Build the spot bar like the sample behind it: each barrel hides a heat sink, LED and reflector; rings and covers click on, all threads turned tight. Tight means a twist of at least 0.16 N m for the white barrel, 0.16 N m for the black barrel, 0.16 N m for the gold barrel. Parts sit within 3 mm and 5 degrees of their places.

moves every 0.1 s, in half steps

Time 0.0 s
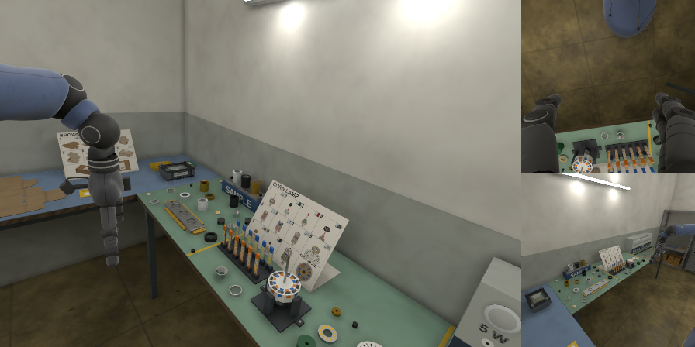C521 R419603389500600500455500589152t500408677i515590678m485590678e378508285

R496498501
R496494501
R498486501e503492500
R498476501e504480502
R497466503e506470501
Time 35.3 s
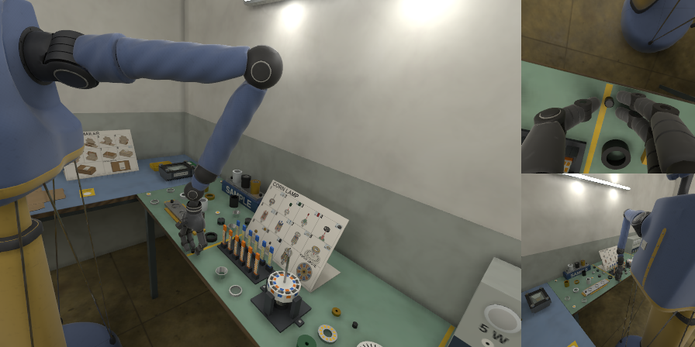C521 R449678478500600500422500563026t500475676i515523678m485524678e501495453

R499500498
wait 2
Rt500504500i500496500m500496500
Rt500505500i500495500m500495500
Ri500495500
Rt500505500i500495500m500495500
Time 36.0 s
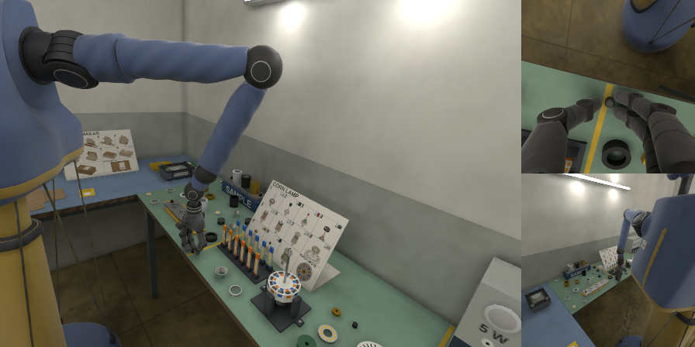C521 R449678478500600500422500563018t500479677i515519678m485520678e501495453

Rt500505500i500495500m500495500
Rt500505500i500495500m500495500
Rt500506500m500495500
Rt500504498i500498499m500498499
Rt500507497i500496498m500496498
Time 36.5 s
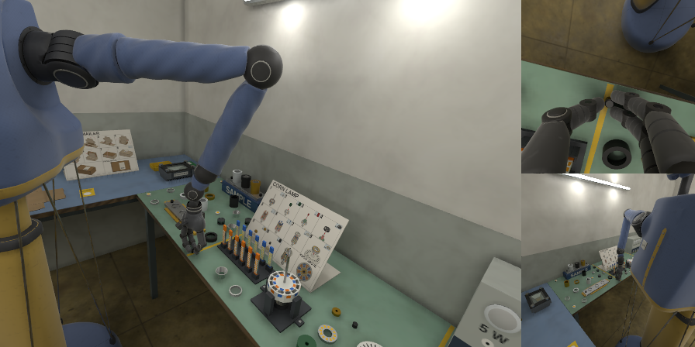C521 R449678478500600500422500563007t500484677i515514678m485513678e501495453

Ri500495498m500496498
Rt500504499m500497499
hold
Ri500496499m500498500
hold
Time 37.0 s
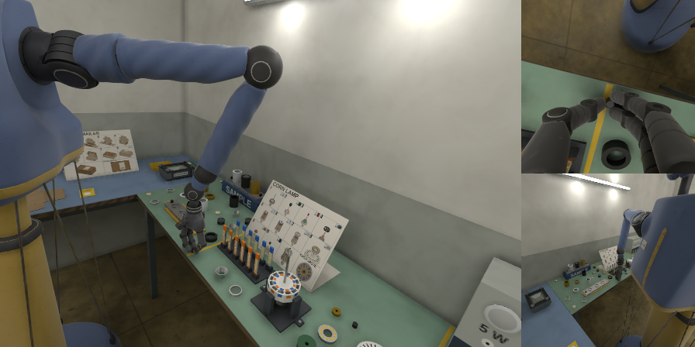C521 R449678478500600500422500563005t500485676i515513677m485512677e501495454

hold
hold
R497490500
R497482503499498498500e500488503
R496478511500488497500e500484510
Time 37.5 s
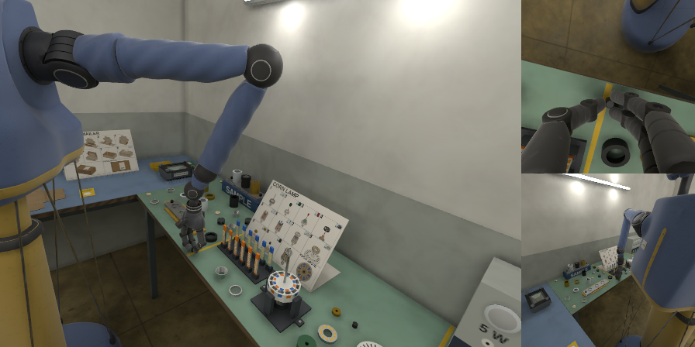C521 R449676479500600500422500562005t500485676i515513678m485512678e500494453

R494476521500476500500
R489474534500462500500
R487474547500450500500
R488478551500446500500t500504499m500497499
R486480553500446500500t500505498i500495498m500496498
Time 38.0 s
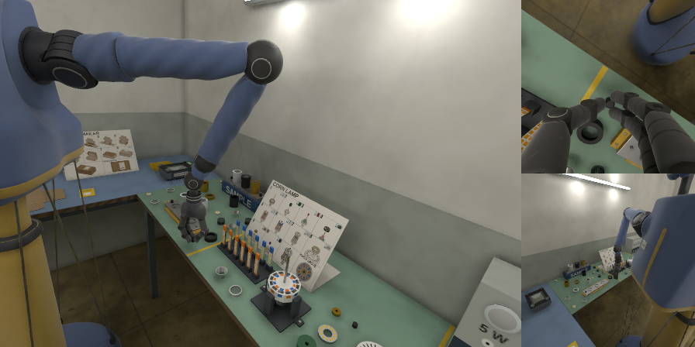C521 R447670488500600500405500530005t500485676i515513678m485512678e500492455

R485480551499444498500
R486482550499444498500t500506498e503512513
R486486550500446500500m500497499e502518512
R488488551500446500500
R486490550500446500500
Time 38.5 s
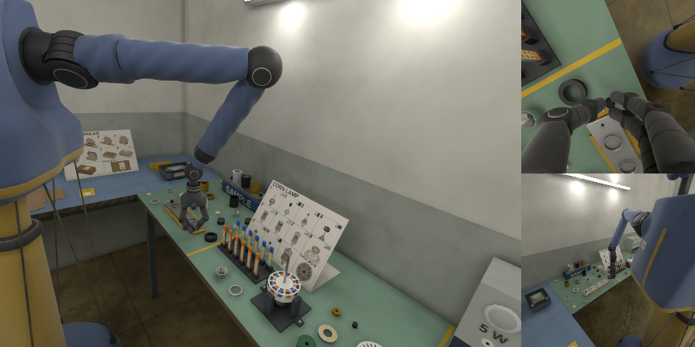C521 R443666502500600500402500478004t500485676i515512678m485511677e501495459

R488492551500446500500
R485496551500446500500
R485498551499446498500
R486500550499446498500
R488502546500450500500
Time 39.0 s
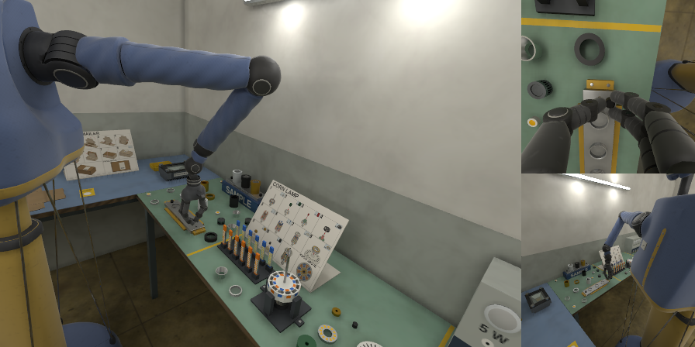C521 R440666517500600500426500433004t500485676i515513678m485511677e501501468

R489502537502458499500
R491502528502468499500
R494506515500482500500
R497508505500492500500
R497504500
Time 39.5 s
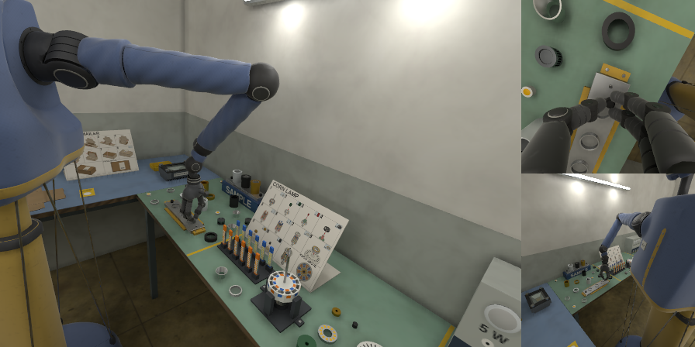C521 R438668523500600500445500416004t500485676i515513678m485511677e501506473

hold
hold
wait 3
R499496496
hold
hold
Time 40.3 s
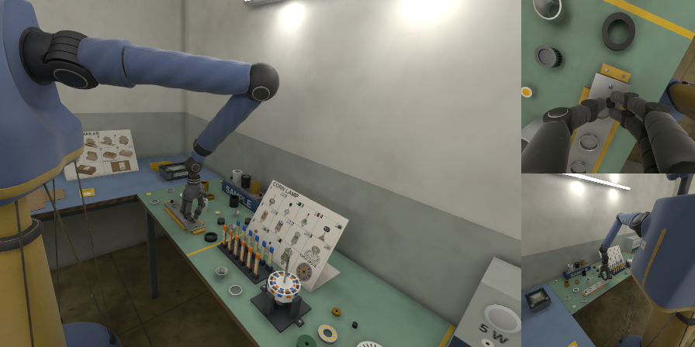C521 R438668523500600500445500416004t500485676i515513678m485511677e501505473

hold
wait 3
R507498492
R516500487
R519502485
R517504486
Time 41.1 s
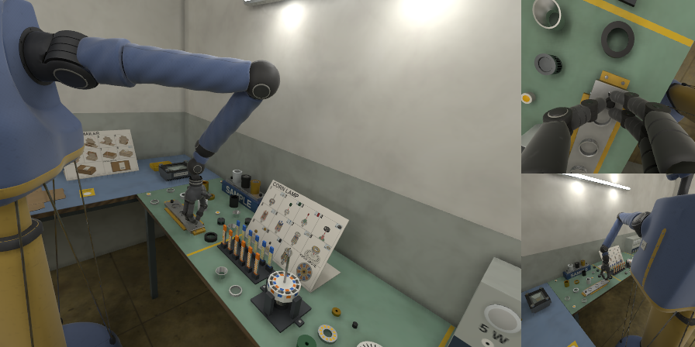C521 R442669521500600500445500416004t500485676i515513678m485511677e501504471

R511508491
R503510495
R499510496
R499510498
R499510498
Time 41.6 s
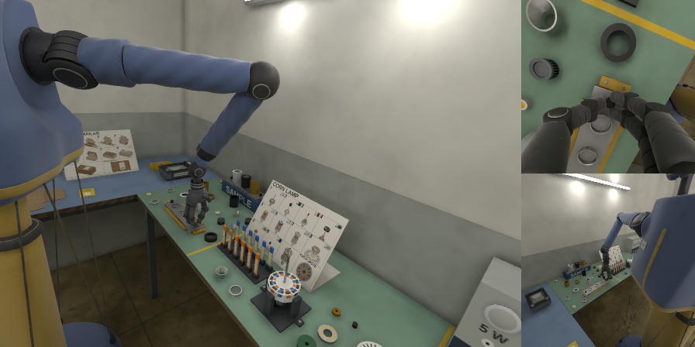C521 R443672520500600500445500416004t500485676i515513678m485511677e501504472

R499508498
hold
hold
hold
Rt500505498i500496499m500498499
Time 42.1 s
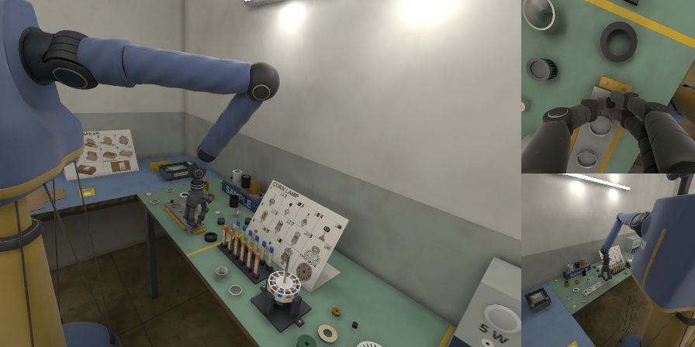C521 R443673520500600500445500416004t500485676i515512678m485511677e501505473

Rt500501499i500500499m500501500
Rt500497500i500504500m500505501
Rt500496501i500505501m500506501
Rt500496501i500504501
Rt500498500
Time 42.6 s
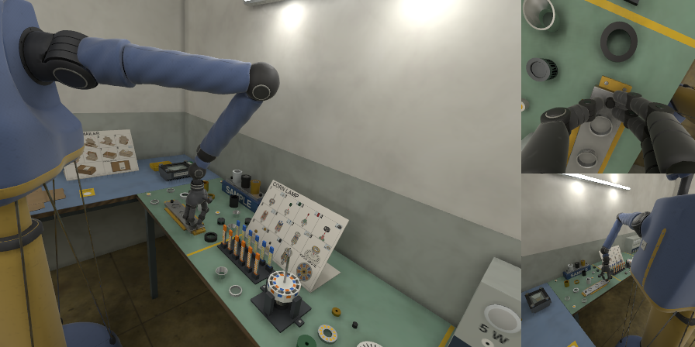C521 R443673520500600500445500416014t500481677i515517678m485517678e501505473

R497492497
R497484497
R499480498
R497480500
R497486500
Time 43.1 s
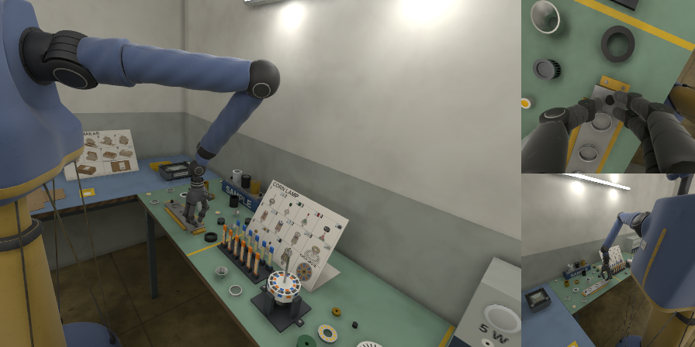C521 R443669520500600500445500416014t500481676i515518678m485518678e501503471

R497492500
hold
hold
Rt500505500i500494500m500494500
hold
R497496497t500505500i500494499m500494499
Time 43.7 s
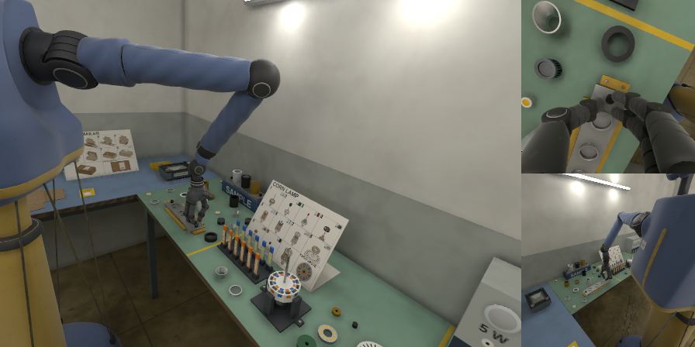C521 R443669520500600500445500416007t500485676i515514679m485514679e501503470

Rt500505500i500494499m500494499
Rt500505500i500495500m500495500
Rt500505500i500496500m500496500
R499498498t500504499i500497499m500498499
R499500498t500513494i500490496m500490496
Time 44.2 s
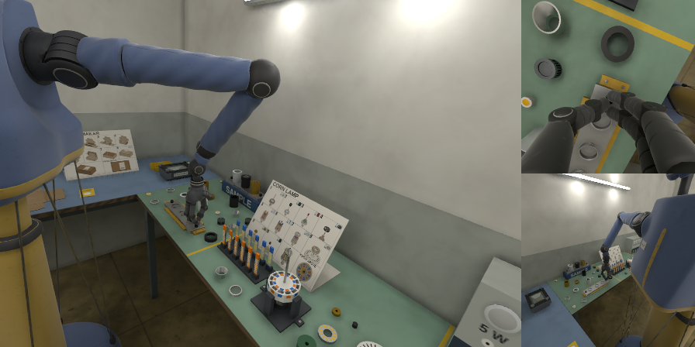C521 R443669520500600500445500416000t500492676i515508678m485508678e501503470

R499502498t500523487i500481491m500481491
R499506498t500525485i500480490m500479490
R499510498t500518490i500485493m500485493
R497510500t500512494i500491496m500491496
R496510498t500506497i500495498m500495498
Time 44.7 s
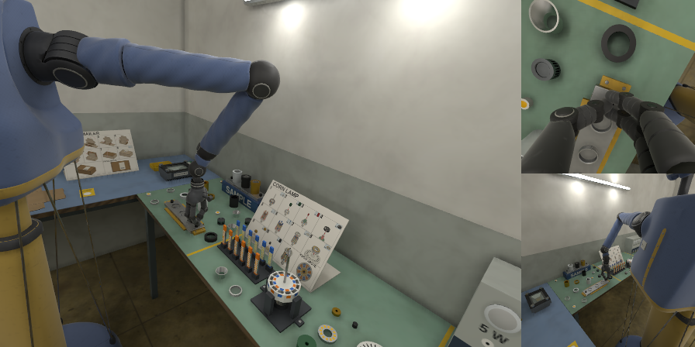C521 R443671520500600500445500416000t500496674i515504677m485504677e501504471

R497516497t500515491i500487494m500488494
R497518497t500525483i500479488m500480488
R497522497t500524484i500480488
R496524495t500522485i500481489m500481489
R496528495
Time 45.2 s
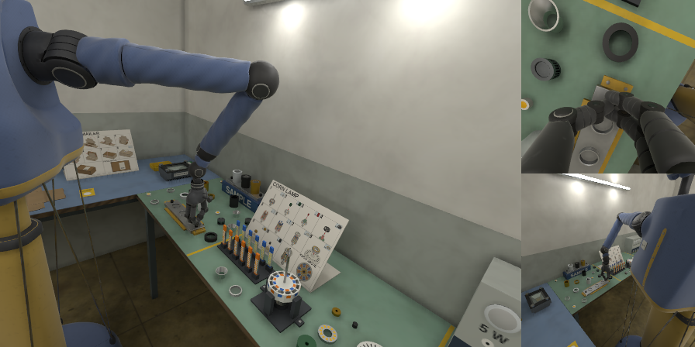C521 R443672521501600501445501416000t500498671i515503675m485503675e501504472

R495528494t500522487i500481490m500481490
Rt500521489
hold
R494526492i500481490m500481490
Rt500522489
R494528492i500480490m500480490
R494530492
R494532492
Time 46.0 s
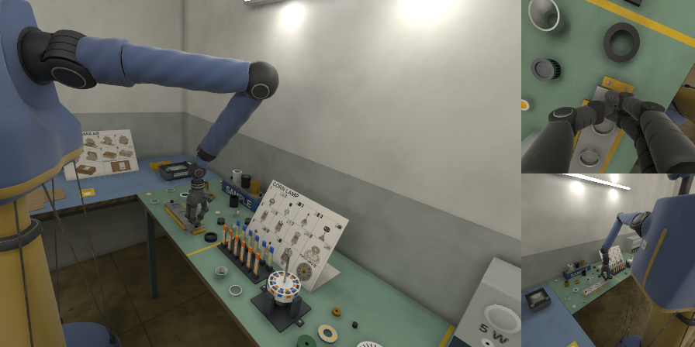C521 R443672521501600501445501416000t500499670i515503675m485503675e501505473

hold
hold
hold
R494512492t500517492i500484492m500484492
R494490492t500497501i500503499m500503499
R500470497500506500500t500474505i500524502m500524502e501484476
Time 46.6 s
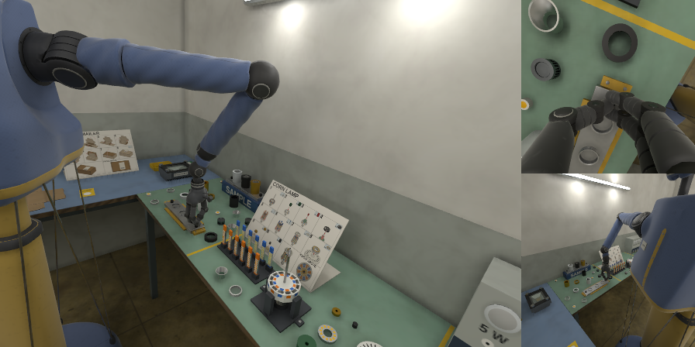C521 R443671520500600500445500416000t500497671i515506675m485506675e501504472

R509452505500514500500t500470505i500531503m500531503e502478468
R523458515500522500500t500471505i500526503e500478472
R534478519500530500500t500485501e500488484
R540494524500534500500i500505500m500505500
R543498527500534500500
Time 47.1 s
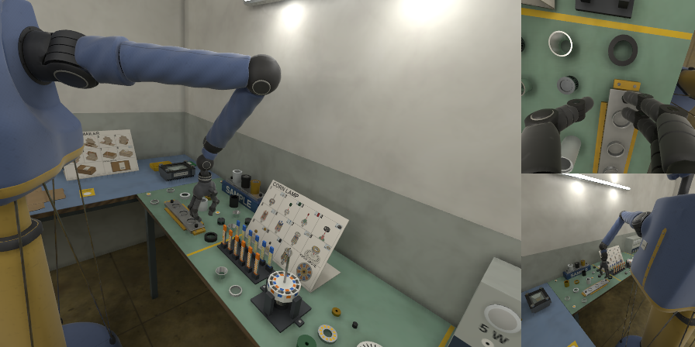C521 R452664526500600500426500433049t500464676i515535678m485535678e501500466

R544500526500534500500
R543500524500534500500
R540500524500536500500
R540500524502536499500
R541502526502534499500
